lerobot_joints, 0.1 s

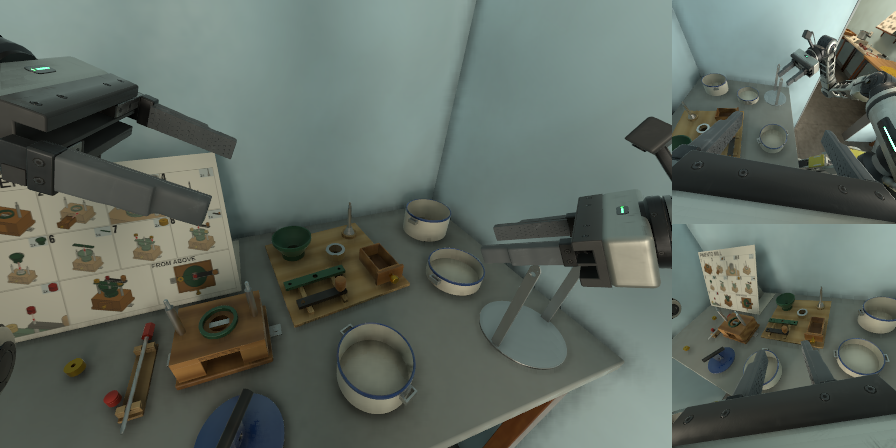R joints 12 46 24 138 -93 86 -5, 377 -225 256, 59 63 -51, 73 -69 -1, 47. L joints 59 27 -7 122 -76 98 -3, 345 82 374, 8 -88 -47, -100 -9 0, 110. Torso joints 389. Base. Head -4 34. Camera 128 -6 461, 83 -6 -56, -7 -100 0
{"right_j1.pos": 11.7, "right_j2.pos": 46.1, "right_j3.pos": 23.5, "right_j4.pos": 137.8, "right_j5.pos": -92.5, "right_j6.pos": 86.0, "right_j7.pos": -4.8, "right_grip.pos": 43, "left_j1.pos": 58.6, "left_j2.pos": 27.3, "left_j3.pos": -7.4, "left_j4.pos": 121.9, "left_j5.pos": -76.4, "left_j6.pos": 97.8, "left_j7.pos": -3.2, "left_grip.pos": 100, "t1.pos": 389.2, "forward.pos": 0.0, "left.pos": 0.0, "turn_left.pos": 0.0, "pan.pos": -4.1, "tilt.pos": 34.0}

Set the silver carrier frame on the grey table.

{"right_j1.pos": 10.4, "right_j2.pos": 49.0, "right_j3.pos": 26.8, "right_j4.pos": 135.8, "right_j5.pos": -95.7, "right_j6.pos": 87.7, "right_j7.pos": -1.6, "right_grip.pos": 34, "left_j1.pos": 58.6, "left_j2.pos": 27.3, "left_j3.pos": -7.4, "left_j4.pos": 121.9, "left_j5.pos": -76.4, "left_j6.pos": 97.8, "left_j7.pos": -3.2, "left_grip.pos": 100, "t1.pos": 389.2, "forward.pos": -0.2, "left.pos": 0.0, "turn_left.pos": 0.0, "pan.pos": -4.1, "tilt.pos": 34.1}
